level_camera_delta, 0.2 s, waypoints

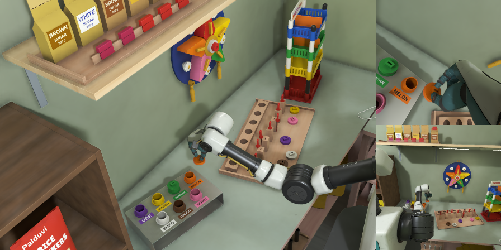R -72 1088 1103, 1 100 0, -70 1 71, 2, tips 15 36 123, 16 60 125, 7 45 63, -10 43 56, -22 41 51. Base. Camera 1250, -7 65 76, 99 10 0

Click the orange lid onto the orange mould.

R467516481500508501498t501509497i501490497m500499501r500500500l500500500 B500500500
